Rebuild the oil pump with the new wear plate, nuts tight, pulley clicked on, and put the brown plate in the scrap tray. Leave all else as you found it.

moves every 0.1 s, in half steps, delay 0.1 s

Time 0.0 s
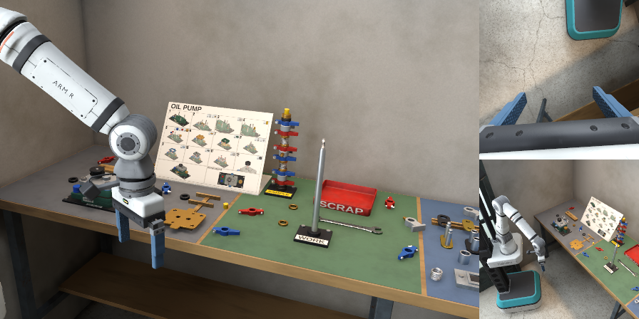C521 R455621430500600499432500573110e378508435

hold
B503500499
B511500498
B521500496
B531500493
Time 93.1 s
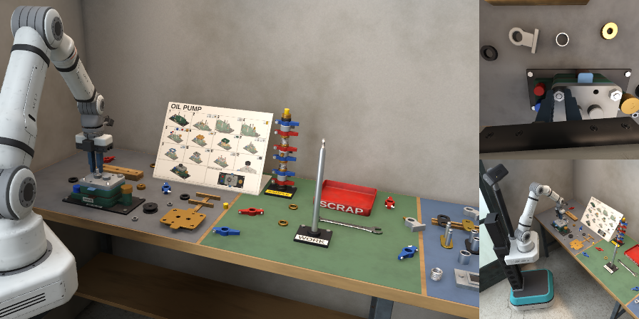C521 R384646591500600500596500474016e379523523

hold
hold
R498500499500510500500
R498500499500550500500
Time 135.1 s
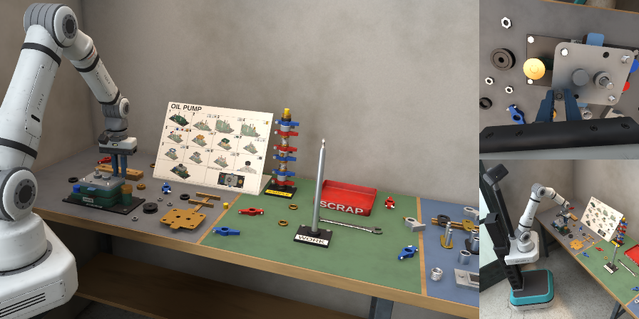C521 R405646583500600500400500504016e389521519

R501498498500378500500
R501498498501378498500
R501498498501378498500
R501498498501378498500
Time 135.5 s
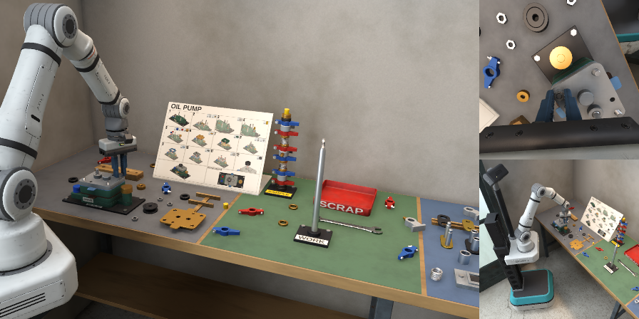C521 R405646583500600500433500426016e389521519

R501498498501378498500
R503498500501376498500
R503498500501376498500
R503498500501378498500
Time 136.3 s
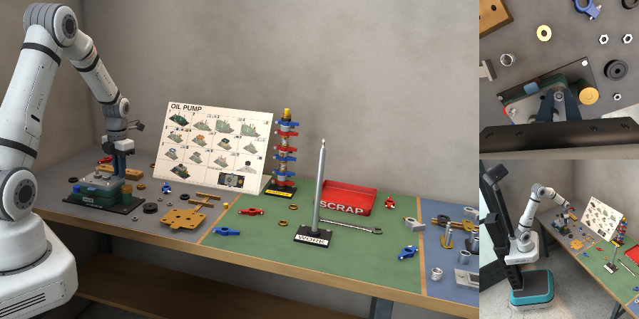C521 R405646583500600500584500446016e389521519

hold
hold
R502500501500500500510
hold
hold
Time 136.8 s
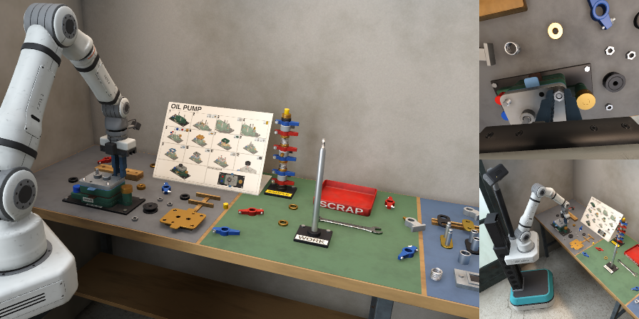C521 R405646583500600499590500457016e389521519

hold
R500498500501508498500
R498498499500548500500
R498500499500594500500
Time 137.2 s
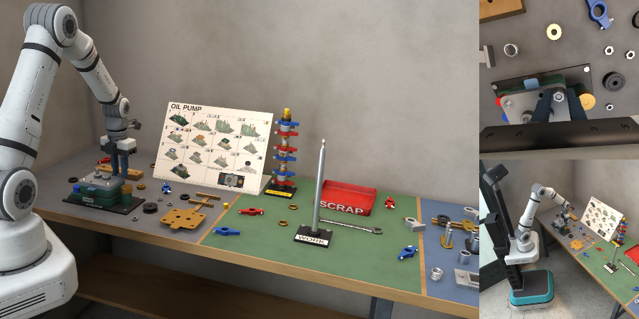C521 R406646583500600500588500452026e389521519

R500500500500618500500
R500500500500622500500
R500500500500622500500
R500500500499622502500
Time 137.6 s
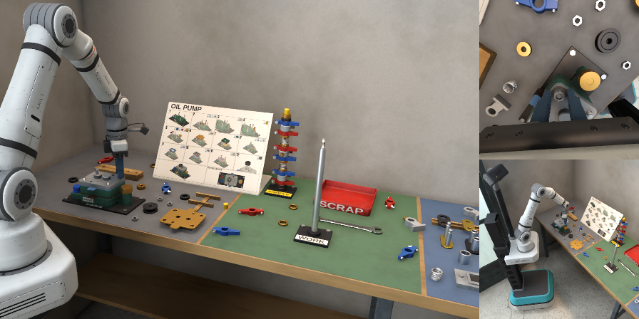C521 R406646583500600500525500403026e389521518

R500500500499622502500
R500500500500624500500
R501500498500624500500
R498498499500622500500
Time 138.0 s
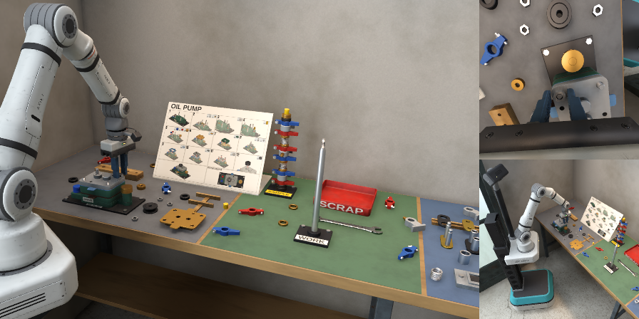C521 R406646583500600500442500419026e389521519

R500498500499622502500
R500500500499622502500
R500500500499622502500
R500500500500622500500
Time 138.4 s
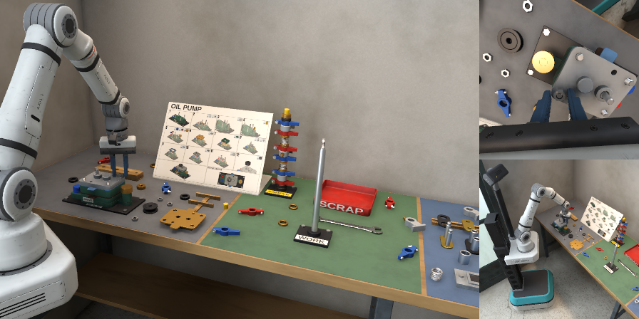C521 R406646583500600500400500492026e389521518

R500500500500622500500
R500500500499624502500
R500500500499624502500
R500500500499622502500
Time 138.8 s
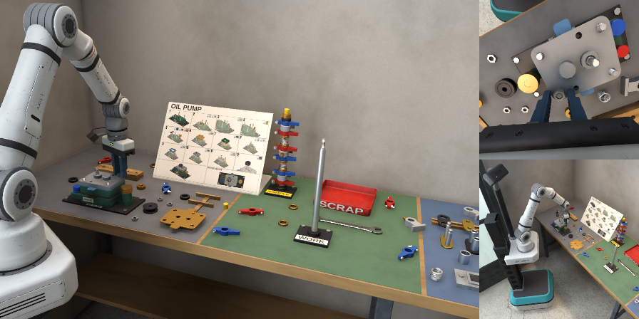C521 R406646583500600500430500572026e389521519

R498500499500622500500
R500498500500622500500
R500498500500622500500
R500500500499622502500
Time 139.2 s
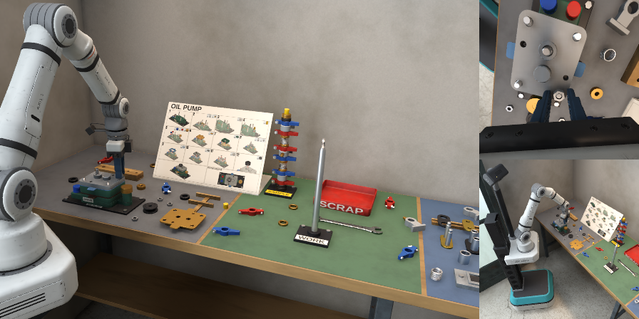C521 R406646583500600500510500600026e389521518

R500500500499622502500
R500500500500616500500
R500500500500574500500
R498500499500530500500
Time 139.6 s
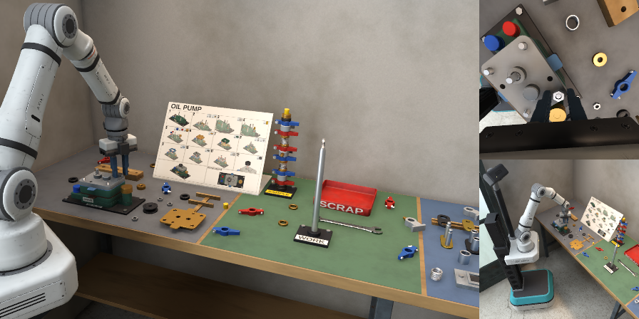C521 R406646583500600500580500560026e389521519

hold
hold
R500498500500498500474
hold
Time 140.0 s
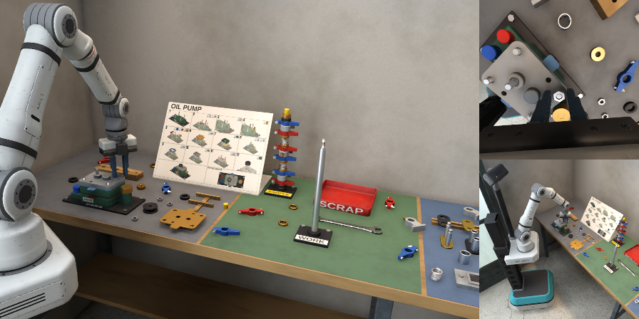C521 R405646583500600500583500556026e389521519

hold
hold
R501500498500492500500
R501500498500452500500
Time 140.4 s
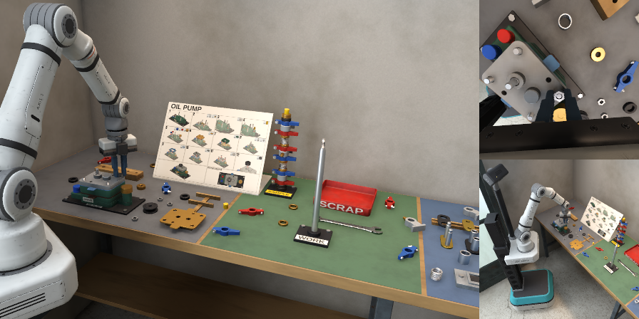C521 R405646583500600500582500557016e389521519

R501500498500408500500
R501500498501382498500
R501500498501376498500
R501500498500376500500
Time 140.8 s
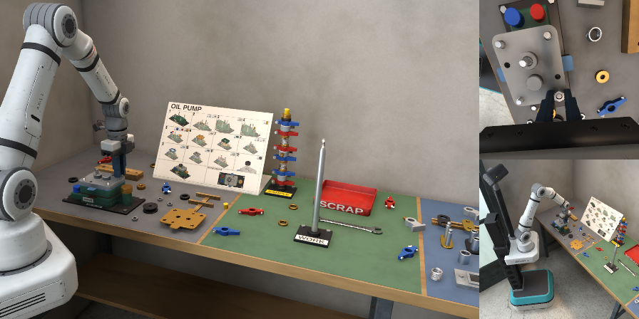C521 R405646583500600500532500595016e389521518

R500500500500378500500
R500500500501378498500
R500500500501376498500
R500500500501376498500
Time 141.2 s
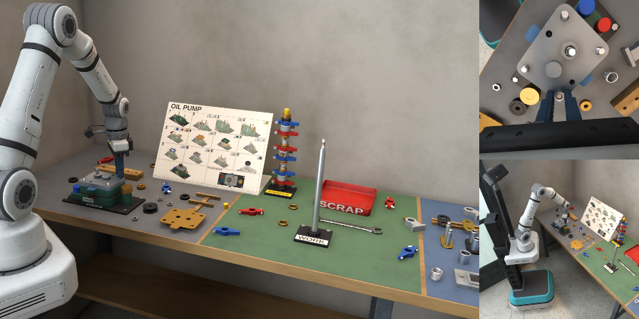C521 R405646583500600500448500585016e389521519

R500500500500378500500
R500500500500378500500
R500500500502378501500
R500500500502378501500
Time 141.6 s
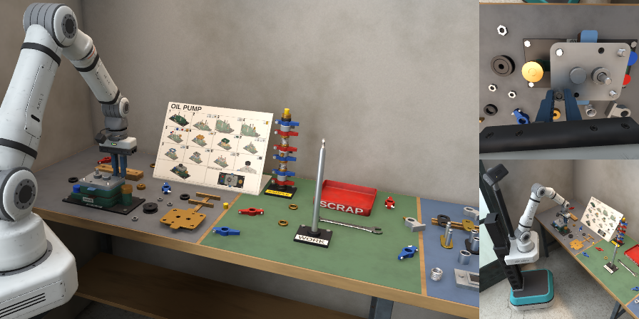C521 R405646583500600500401500515016e389521519

R500500500501378498500
R500500500501376498500
R500500500502376501500
R500500500502378501500
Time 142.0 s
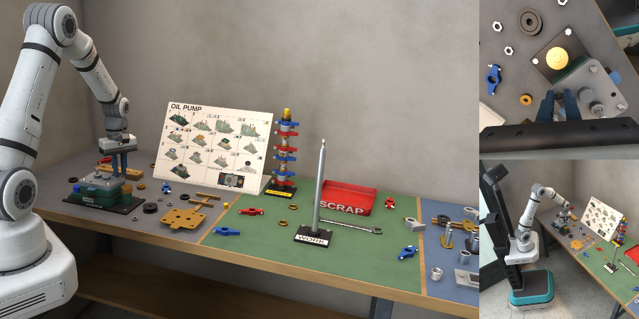C521 R405646583500600500425500434016e389521518

R500500500501378498500
R500500500501378498500
R500500500503378500500
R500500500502378501500
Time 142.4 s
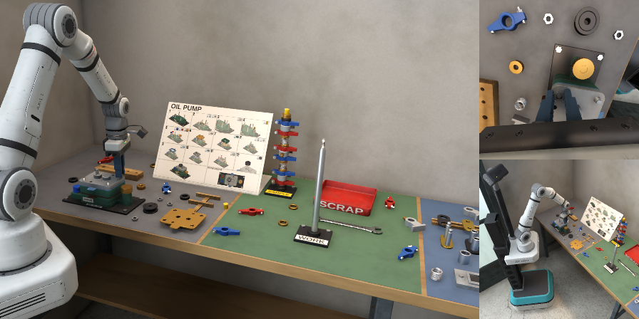C521 R405645583500600500502500400016e389521518

R500500500500376500500
R500500500501376498500
R500500500502386501500
R500500500500426500500
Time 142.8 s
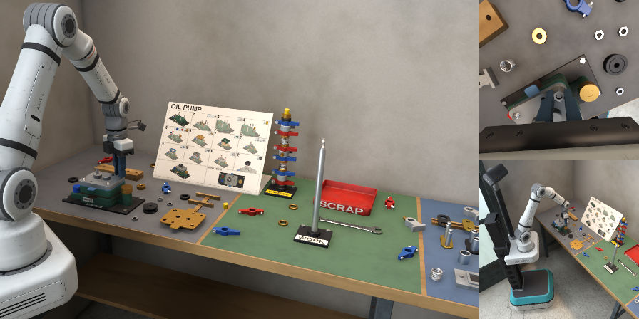C521 R405645583500600500578500438016e389521518

R500500500500470500500
hold
hold
R500500500500500500510
hold
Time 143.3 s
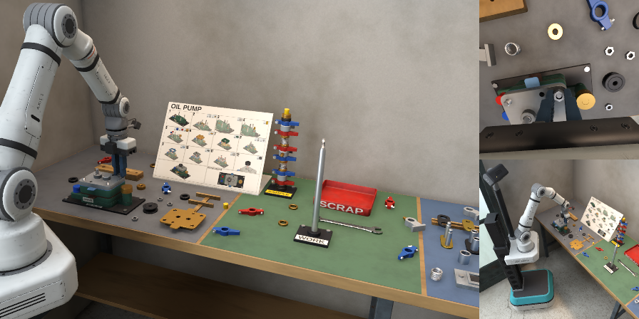C521 R405645583500600500590500457016e389521518

hold
hold
R500500500500508500500
R500500500500548500500
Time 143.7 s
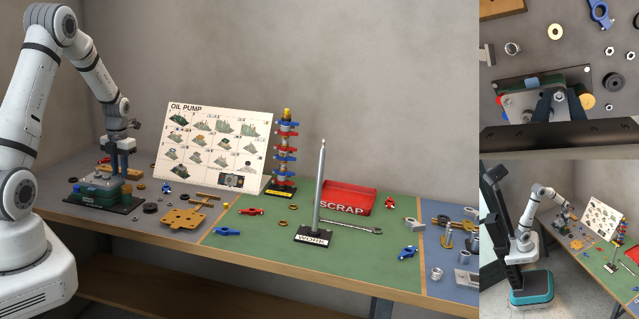C521 R405645583500600500590500457026e389521519

R500500500500594500500
R501498498500618500500
R501498498500622500500
R500500500500622500500
